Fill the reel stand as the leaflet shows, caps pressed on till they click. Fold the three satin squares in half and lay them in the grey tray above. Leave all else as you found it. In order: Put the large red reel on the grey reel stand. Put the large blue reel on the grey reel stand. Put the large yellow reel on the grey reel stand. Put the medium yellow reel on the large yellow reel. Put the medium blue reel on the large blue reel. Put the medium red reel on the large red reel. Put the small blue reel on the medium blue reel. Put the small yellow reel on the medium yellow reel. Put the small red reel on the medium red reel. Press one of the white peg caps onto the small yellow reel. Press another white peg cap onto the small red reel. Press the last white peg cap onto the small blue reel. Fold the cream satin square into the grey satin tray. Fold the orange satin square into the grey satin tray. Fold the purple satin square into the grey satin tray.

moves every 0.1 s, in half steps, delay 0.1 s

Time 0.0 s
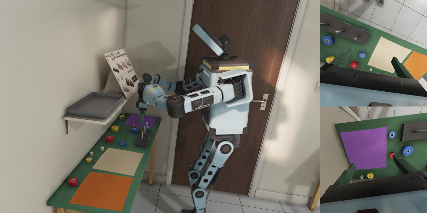C519 R484661715500600500499500400110e557626730 L485651598500600499499499400110e530603536

hold
L502500500
R502500500 L504500499 B501501499
R504500501 L506500501 B503502498
R504500501500498500500 L508500501500498500500 B504503497
R504500501 L510502501 B505504497
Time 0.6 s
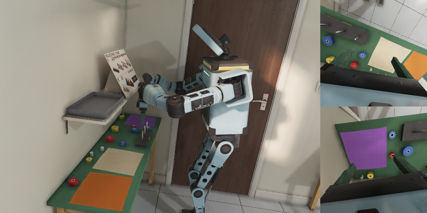C519 R484661715500600500499500400110e557626730 L485651598499600499499499400110e529603535

R508500501 L514500502 B507505496
R510500502500498500500 L519500503500498500500 B508505495
R509502503 L519500503 B509506494
R509500503500498500500 L521502503500496500500 B510507494
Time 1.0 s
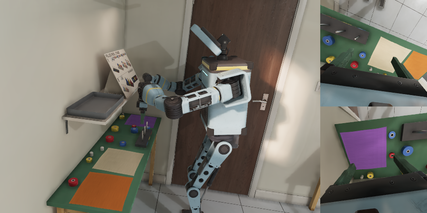C519 R484661715500600500499500400110e557627730 L485651598499600499499499400110e526604533

R510500502500496500500 L523500503 B510508493
R512500502 L525500502500498498500 B511508492
R515500504500498500500 L527500504500496498500 B512508492
R515500504500496500500 L529500506 B513509492
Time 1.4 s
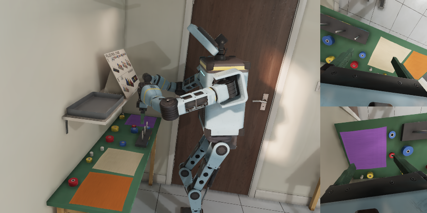C519 R484661715500600500499500400110e557627729 L485651597499600499499499400110e521605530

R515502504 L529500504500496500500 B513509491
R515500504500496500500 L529500504 B513510491
R515500504 L529500504500496500500 B513510491
R515500504500496500500 L531500503 B513510491
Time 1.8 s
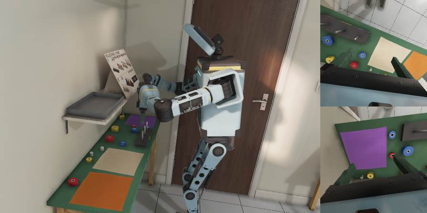C519 R484661715500600500499500400110e557628728 L485651598499600499499499400110e514606527

R517500504 L529500504500496500500 B514509491
R515500504500496498500 L529500504 B513509492
R513500504 L529500504500496498500 B513509492
R515500504500496500500 L529500504 B512509492
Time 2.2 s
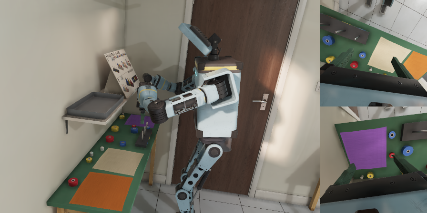C519 R484661715500600500499500400110e557628727 L485651597499600499499499400110e506608524

R515500504 L525500504500498500500 B512508492
R513502504500498500500 L523500505500498500500 B511508493
R511500504500498500500 L523500505500496500500 B510507493
R510500502500498500500 L521500503 B509506494
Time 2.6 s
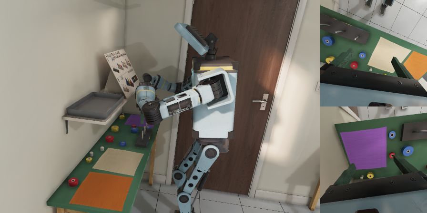C519 R484661715500600500499500400110e557628726 L485651597499600499499499400110e499610523

R510500501500498500500 L518500501500498500500e500496498 B508506495
R508500501500498500500 L516500502 B507505495
R506500501500498500500 L512498502 B506504496
R507500503 L510500502 B504503497
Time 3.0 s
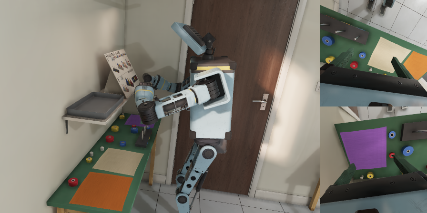C519 R484661714500600500499500400110e557628725 L485651597499600499499499400110e494609522

L507500503500498500500 B503502498
L504500499
L502500500
hold
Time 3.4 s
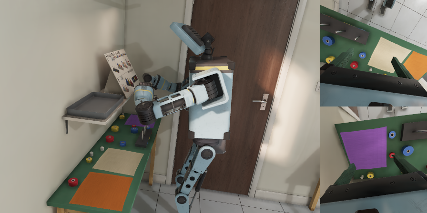C519 R484661715500600500499500400110e557628725 L485651597499600499499499400110e492610522

hold
hold
hold
R502510500500500498500 L500508500500500498500e500514502
R504526499e499518504 L502524500e499538504
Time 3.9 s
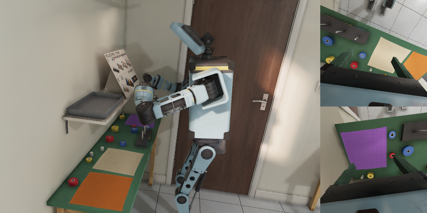C519 R484661715500600500499500400110e557628725 L485651597499600499499499400110e492610522

R504542499499500496500e499534508 L504540499499500496500e493566505
R504548499e498544512 L504548499e487580506
R502550500500500500500e498550514 L502552500500500500500e487584508
R498548500e498550512 L500548500e489582508
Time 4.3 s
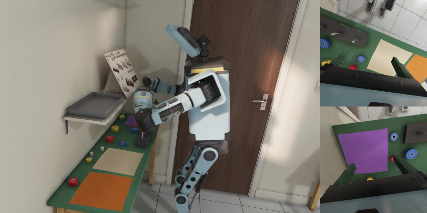C519 R485670715503600500499500400110e557634727 L486660597502600499499499400110e491622523

R498544500e498548510 L500544500e491576509
R498540500e498544510 L498540500e491568509
R498534500e496542511 L498534502e489562510
R498536500e497542509 L498536500e489558510
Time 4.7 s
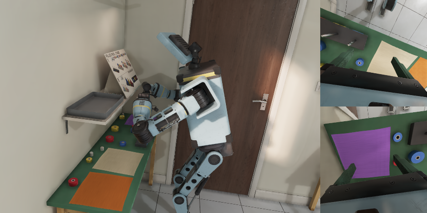C519 R485680715502600500499500400110e557645729 L486670597502600499499499400110e490639525

R500534502e497542509 L500536500e487550506
R498534500500500502500e499542508 L500536500500500502500e484544502
R498536500e499540508 L498534500e484540502
R498536500e497540509 L498536500e484538502
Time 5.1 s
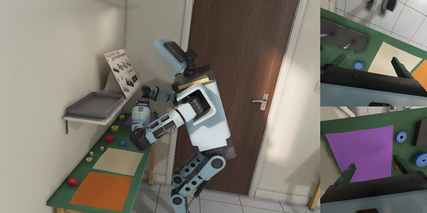C519 R485689715502600500499500400110e556657731 L486679597501600499499499400110e486653526

R498534500500500502500e497538509 L498536500e486538502
R498536500e499538508 L498538500500500502500e488538502
R498530500e497534509 L498532500e488536502
R498520500e495528509 L498522500e489532506
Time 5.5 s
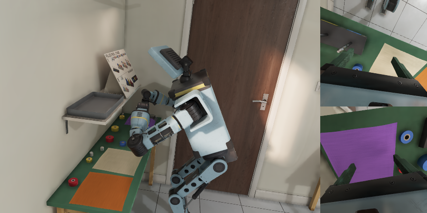C519 R484697715501600500499500400110e555665733 L485687598500600500499500400110e483661526

R498508500500500502500e497512509 Le493516505
hold
hold
hold
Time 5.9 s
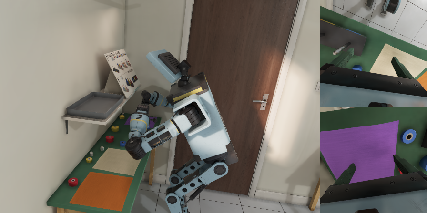C519 R484698715499600500499500400110e555666734 L485688597500600500499500400110e482663527

hold
hold
B496504500
B488511500
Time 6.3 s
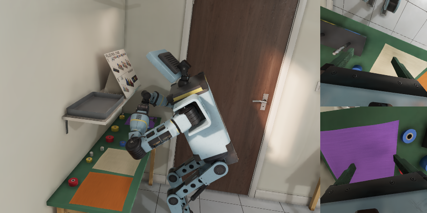C519 R484698715500600500499500400110e555666734 L485689597500600500499500400110e482663527

L502500498500500502500 B480519501
B476524501
B478523501
L500500500 B484516500
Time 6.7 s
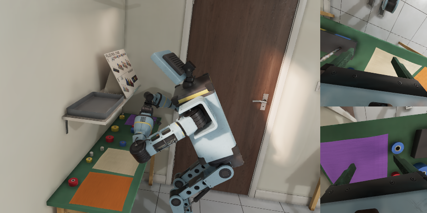C519 R492698703500600500499500400110e563666723 L494689586499600500500500400110e490663516

B493507500
hold
hold
L498502500
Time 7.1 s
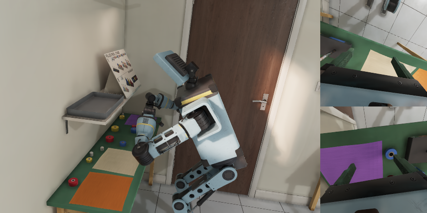C519 R494698702500600500499500400110e565666721 L495689584499600500500500400110e492663513

hold
hold
hold
hold
R497498496500498502500 L490502501501504504500
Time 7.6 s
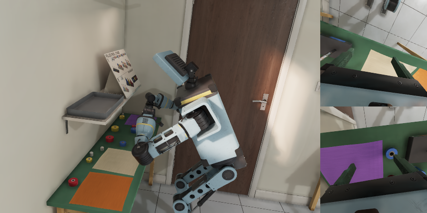C519 R493698702500600500499500400110e564666722 L495689585499600500500500400110e492663514

R493496493501494504496e499488508 L479502505501506508497e489480494
R488494490499492506500e498482510 L467504509502510512500e480464489
R486492488499490506497e496484511 L455508513504514516494e478456487
R482490485497486509500e494482511 L445510514505518518500e476450485
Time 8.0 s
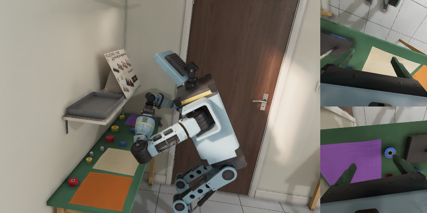C519 R492698700497600500503500400106e564664723 L491689586494600500495500400107e490659513

R479488481498484510496e494478513 L440510515505520519497e482456489
R479488481499484510500e493484507 L438508515505520521500e491474491
R481488479499484510497 L438508517506520523497e495488495
R478490477498484510500 L438510517506520523500e497492494
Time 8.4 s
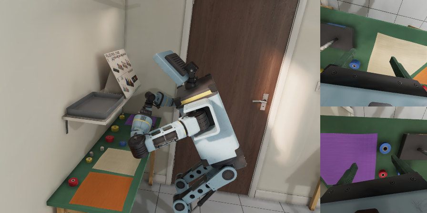C519 R488695697490600498514500401099e562660725 L478691589480598506481502402100e486651510

R476492475498486510497 L438508519505520521497
R475492469498484510500 L436508522505520519500
R474496463498484510497 L437508528505520518497
R471498458495484509500 L435506540504518516500
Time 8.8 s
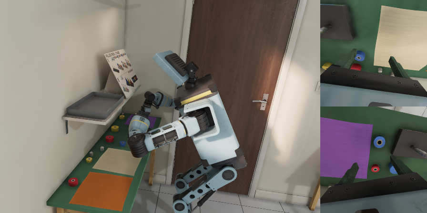C519 R483693691483598495525500403093e559662723 L465693593466593513466501406094e485649510

R469498456495484509500 L435506550506518511497
R469500456495484509500 L436506556505518509500e489492538
R471502454497484509495 L434506558505516509497e488490544
R471500454497484509500 L434506558505516509500
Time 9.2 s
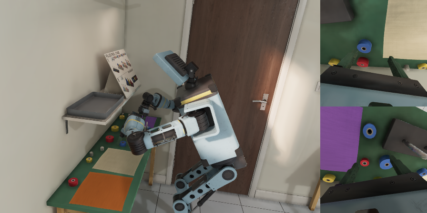C519 R476693682477597490537499407090e554665719 L450694603461589521453500412088e484649516

R471500454495484509500 L436506558505516507500
R471500458495484509500 L441504553505516507500
R476500463497486507497 L449504548505514505497
R482500472499490506500 L461504536505510503500
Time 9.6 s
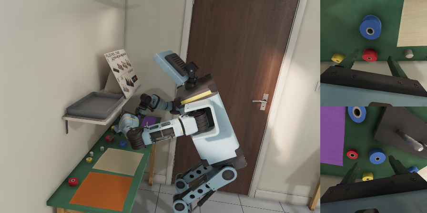C519 R470693672473595484548499412085e548668715 L437696616459586529443500418085e482648526

R489500481499494504500 L474502526503506504500
R494500489 L488500514
hold
hold
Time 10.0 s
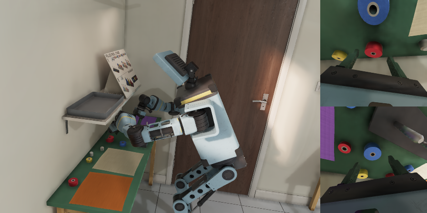C519 R467693667471594482552500415082e546669713 L430696622458585532438500421082e482647532

hold
R500510500 L496508503
R500520500500498500496 L493514505500500500496
R498528498 L491518507
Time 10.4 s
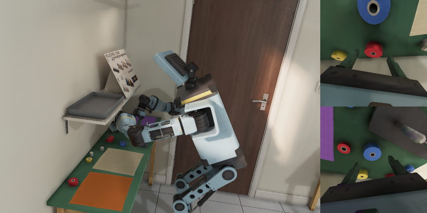C519 R467694667471594482553500415080e546669712 L430697622458585533438500421082e482648533

R497532496 L489520508
R497534496 L487522508500500500497
R497532496500500500496 L487520508500500500496
R497528496 L489516508
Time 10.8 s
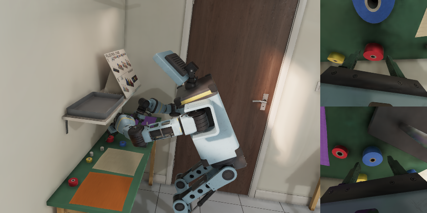C519 R467702667471594482553500415074e548671711 L427702624458585533438500421074e483649537

R498522498 L491514507
R500512500 L495508505
R500504500
hold
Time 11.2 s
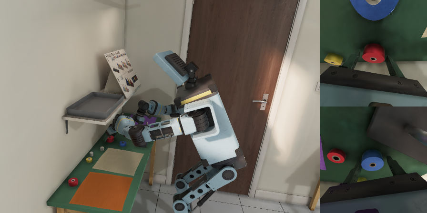C519 R466705666471594482553500415074e548672710 L425704625458585533438500421074e484650539

R500500500500500500496 L500500500500500500496
hold
R500500500500500500496 L500500500500500500496
R500500500500500500496
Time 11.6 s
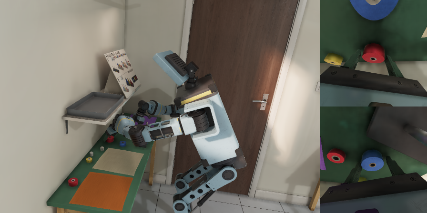C519 R466705666471594482553500415068e548672710 L425704625458585533438500421066e484650539

R500500500500500500496 L500500500500500500496
R500500500500500500496
R500500500500500500496 L500500500500500500496
R500500500500500500496
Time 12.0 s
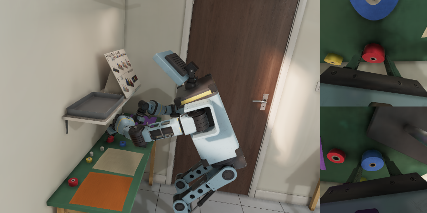C519 R466705666471594482553500415060e548672710 L425704625458585533438500421058e484650539

R500500500500500500496 L500500500500500500496
R500500500500500500496
R500500500500500500496 L500500500500500500496
L500500500500500500505
R500500500500500500496
R500500500500500500505
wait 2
R500490498
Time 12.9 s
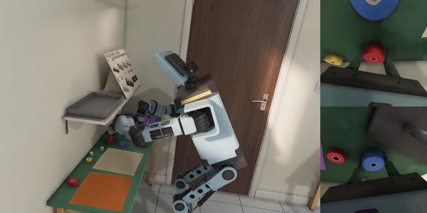C519 R466705666471594482553500415056e548672710 L425704625458585533438500421057e484650539

R501478496
R503462493
R505452493
R508444485
